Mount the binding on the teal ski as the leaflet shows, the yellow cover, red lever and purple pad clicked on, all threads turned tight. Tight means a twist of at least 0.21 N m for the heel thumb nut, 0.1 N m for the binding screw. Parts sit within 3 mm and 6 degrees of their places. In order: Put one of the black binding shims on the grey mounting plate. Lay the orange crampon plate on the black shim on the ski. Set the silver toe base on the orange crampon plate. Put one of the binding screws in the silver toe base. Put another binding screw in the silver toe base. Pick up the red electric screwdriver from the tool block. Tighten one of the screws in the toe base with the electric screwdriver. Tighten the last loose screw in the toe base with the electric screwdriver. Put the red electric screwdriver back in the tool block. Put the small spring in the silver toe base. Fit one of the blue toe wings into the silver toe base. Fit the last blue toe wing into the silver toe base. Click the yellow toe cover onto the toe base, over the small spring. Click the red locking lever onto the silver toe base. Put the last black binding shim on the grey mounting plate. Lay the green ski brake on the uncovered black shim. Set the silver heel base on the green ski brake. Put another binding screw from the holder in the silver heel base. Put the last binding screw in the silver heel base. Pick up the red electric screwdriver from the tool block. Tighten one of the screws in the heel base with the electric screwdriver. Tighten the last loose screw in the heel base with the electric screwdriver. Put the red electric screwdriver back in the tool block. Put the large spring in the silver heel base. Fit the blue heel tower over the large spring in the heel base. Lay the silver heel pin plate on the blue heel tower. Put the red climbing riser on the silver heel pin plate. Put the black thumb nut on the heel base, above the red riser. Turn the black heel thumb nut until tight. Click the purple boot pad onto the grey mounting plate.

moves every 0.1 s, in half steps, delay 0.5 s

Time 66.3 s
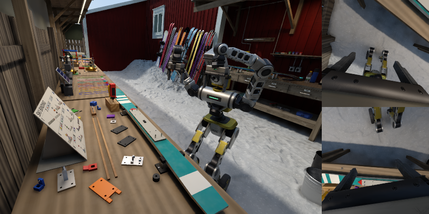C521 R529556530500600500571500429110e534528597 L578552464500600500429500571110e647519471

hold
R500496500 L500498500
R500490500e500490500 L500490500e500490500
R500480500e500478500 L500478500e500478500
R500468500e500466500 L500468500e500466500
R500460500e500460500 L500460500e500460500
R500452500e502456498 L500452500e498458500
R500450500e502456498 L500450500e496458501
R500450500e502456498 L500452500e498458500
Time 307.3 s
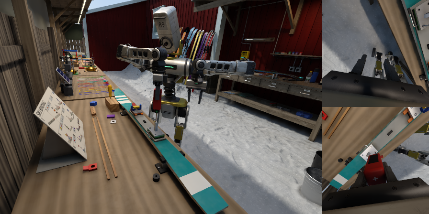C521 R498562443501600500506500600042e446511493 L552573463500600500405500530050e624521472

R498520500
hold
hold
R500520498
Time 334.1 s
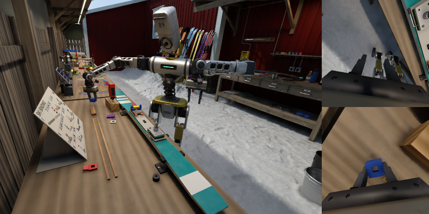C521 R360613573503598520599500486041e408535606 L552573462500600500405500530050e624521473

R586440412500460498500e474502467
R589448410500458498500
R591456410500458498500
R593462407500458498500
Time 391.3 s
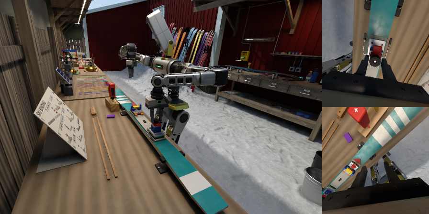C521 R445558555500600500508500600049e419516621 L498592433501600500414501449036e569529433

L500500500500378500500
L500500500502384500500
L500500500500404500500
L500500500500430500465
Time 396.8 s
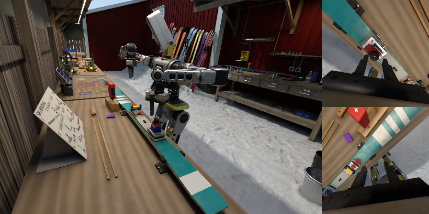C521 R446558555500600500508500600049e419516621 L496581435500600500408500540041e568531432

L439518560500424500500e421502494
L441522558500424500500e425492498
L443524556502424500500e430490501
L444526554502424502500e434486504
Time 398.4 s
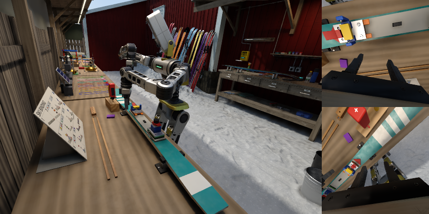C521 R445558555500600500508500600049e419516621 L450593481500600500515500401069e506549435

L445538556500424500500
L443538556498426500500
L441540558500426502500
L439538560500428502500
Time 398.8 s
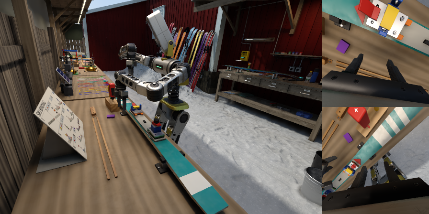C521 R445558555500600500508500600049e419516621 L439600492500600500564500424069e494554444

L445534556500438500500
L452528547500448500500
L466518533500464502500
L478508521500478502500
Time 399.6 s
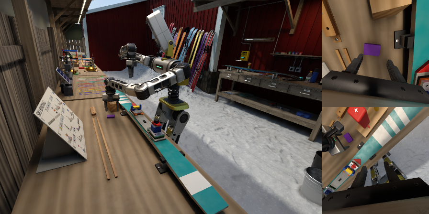C521 R445558555500600500508500600049e419516621 L415615515501600500599499512069e475562473

hold
Re498492502 L500502500e502490504
L498512498
L496526499500498500500
L498544498
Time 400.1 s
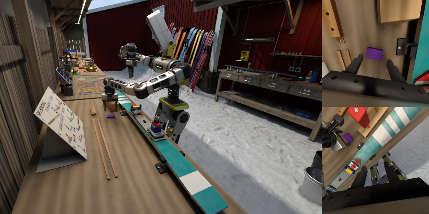C521 R445558555500600500508500600049e419516621 L414616517500600500598500518069e474562477

L498548498
L500544498
L500532500
L500516500
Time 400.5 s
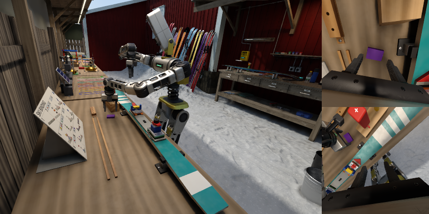C521 R446558555500600500508500600049e419515621 L413618517501600500598499519069e474562478

L500506500
hold
L500500500500500500460
L500500500500500500460
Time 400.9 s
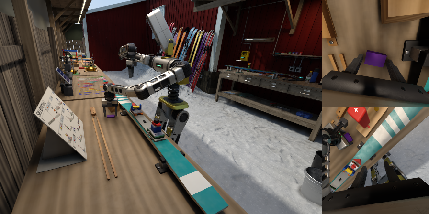C521 R445558555500600500508500600049e419515621 L413627517501600500598499520069e475564480

L500500500500500500460
L500500500500500500490
L500500500500500500490
L500500500500500500490
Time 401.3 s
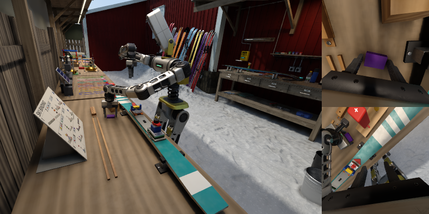C521 R445558555500600500508500600049e419515621 L413628517500600500598499520069e475565481

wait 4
L500492500
L502478500500502500500
L505448495500512500500
L515418490500524500500
L535398477500534500500
L556394467500540500500
L577404454500544500500
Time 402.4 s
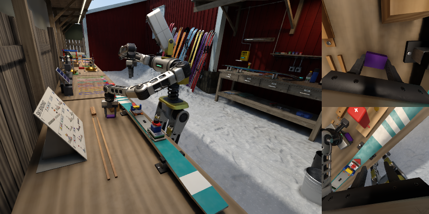C521 R445558555500600500508500600049e419515621 L413628517500600500598499519055e475565481

L590420446500546498500e546460405
L599436439500548498500e558444400
L604450434499550496500e570444404
L610464433499552496500
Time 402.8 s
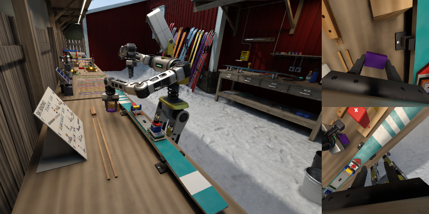C521 R445558555500600500508500600049e419515621 L418609513500600500600500500055e477558468

L614478431500552498500
L614492431500550498500
L614506431500548498500
L610526431500548498500
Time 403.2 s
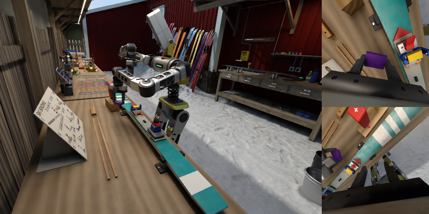C521 R445558555500600500508500600049e419515621 L437593501499600500594501466055e489548447

L605544436502546498500
L586558449500538498500
L564564462500530498500
L537554477500520498500
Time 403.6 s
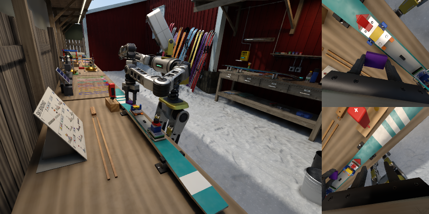C521 R445558555500600500508500600049e419515621 L458589488499600500578500438055e505546435

L519536488500512500500
L505518495
hold
L500500500
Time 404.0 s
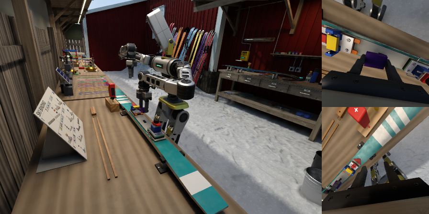C521 R446558555500600500508500600049e419515621 L481599474500600500552500415055e538545427

hold
L498500498
L491500495
L483502492
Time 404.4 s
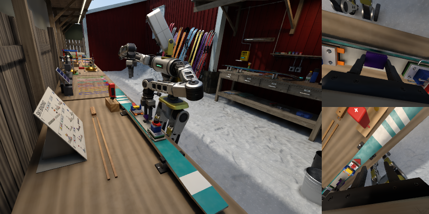C521 R445558555500600500508500600049e419515621 L485605472500600500545500411055e541545427

L478508489500500498500
L478512489
L487514494
L496516499
L500516500
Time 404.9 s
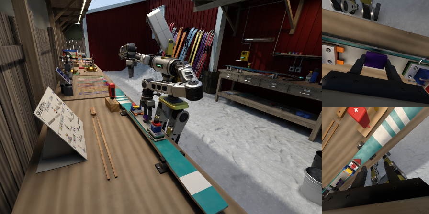C521 R445558555500600500508500600049e419515621 L484606471501600500545500411055e541546428

L500516500
L500512500
L500504500
hold
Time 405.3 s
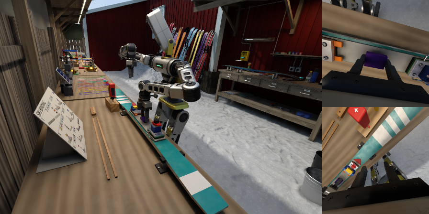C521 R445558555500600500508500600049e419515621 L480608469502600500545499411055e538547428

hold
L500510500
L500518500
L500526500
L502532500
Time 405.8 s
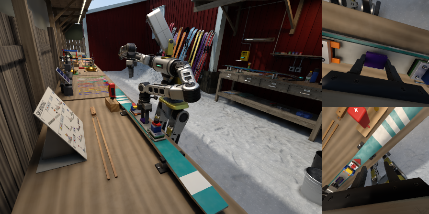C521 R446558555500600500508500600049e419515621 L480610469501600500545499411055e538548428

L500532500
L500530500502500498500
L500524500
L500516500
L500508500
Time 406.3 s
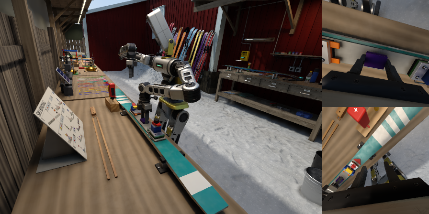C521 R446558555500600500508500600049e419515621 L480611469501600499545499411055e538548428

L500502500
L500498500
L500496500
hold
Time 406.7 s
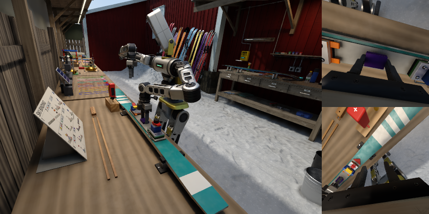C521 R446558555500600500508500600049e419515621 L480611469501600500545499411055e538548428

hold
L500496500502500498510
L500496500502500498508
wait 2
L500496500
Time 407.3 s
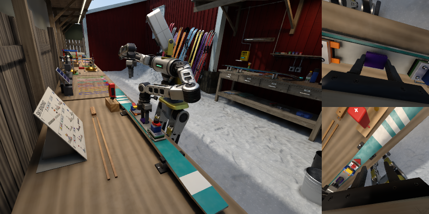C521 R445558555500600500508500600049e419515621 L480611469501600500545499411055e538548428

L500490500
L502476502
L504458501
L509430505
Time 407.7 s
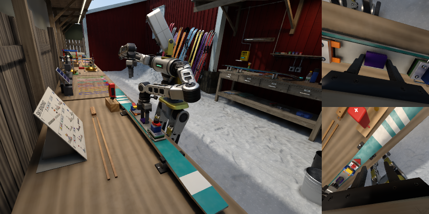C521 R445558555500600500508500600049e419515621 L480610469501600500545500411063e538548428

L517402510
L524394513500500500517
L526406511
L519430510
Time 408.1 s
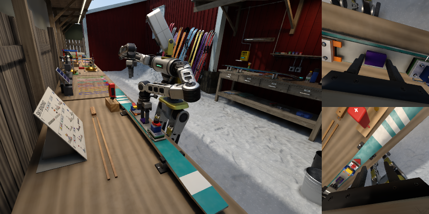C521 R445558555500600500508500600049e419515621 L480608469502600500545500411063e538547428

L513456506
L509476505
hold
hold
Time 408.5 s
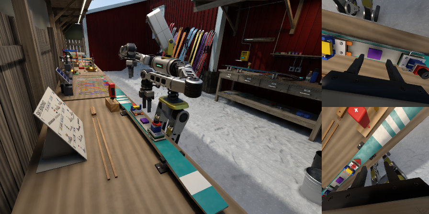C521 R445558555500600500508500600049e419515621 L484586471501600500545500411080e540539427

hold
hold
hold
hold
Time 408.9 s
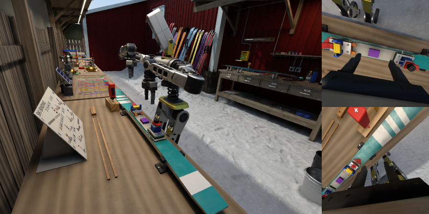C521 R445558555500600500508500600049e419515621 L487578472501600500545500411080e540537426

hold
hold
hold
hold
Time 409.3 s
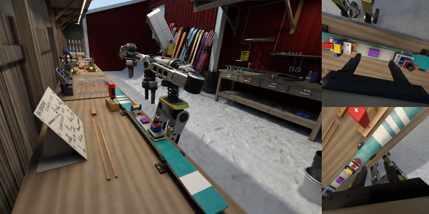C521 R445558555500600500508500600049e419515621 L487578472502600500545500411080e540537426

hold
hold
hold
hold
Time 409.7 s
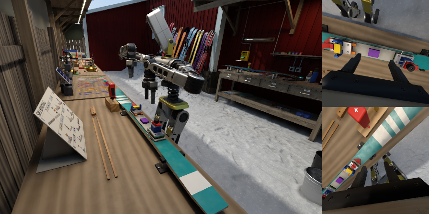C521 R445558555500600500508500600049e419515621 L487578472502600501545500411080e540537426

done
